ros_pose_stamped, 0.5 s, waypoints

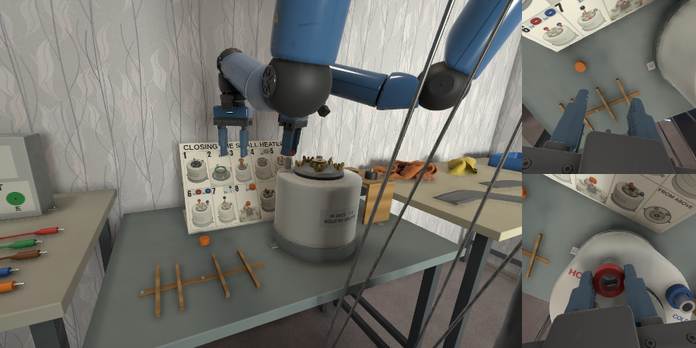R 470 50 266, 10 7 -99, 59 -81 0, 34. L 472 223 270, 1 -1 -100, -59 -81 0, 47. Base. Camera -169 406 394, 89 -37 -27, -38 -93 2
right_pose: {position: {x: 0.4699, y: 0.0496, z: 0.2665}, orientation: {x: -0.948, y: -0.311, z: -0.057, w: 0.018}}
right_gripper: {position: 0.0344}
left_pose: {position: {x: 0.4721, y: 0.2231, z: 0.2700}, orientation: {x: 0.951, y: -0.310, z: 0.005, w: 0.001}}
left_gripper: {position: 0.0472}
base: {forward: 0.0000, left: 0.0000, turn_left: 0.000}

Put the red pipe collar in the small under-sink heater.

right_pose: {position: {x: 0.4706, y: 0.0492, z: 0.2610}, orientation: {x: -0.949, y: -0.311, z: -0.057, w: 0.018}}
right_gripper: {position: 0.0247}
left_pose: {position: {x: 0.4722, y: 0.2230, z: 0.2700}, orientation: {x: 0.951, y: -0.310, z: 0.005, w: 0.001}}
base: {forward: 0.0000, left: -0.0002, turn_left: 0.000}
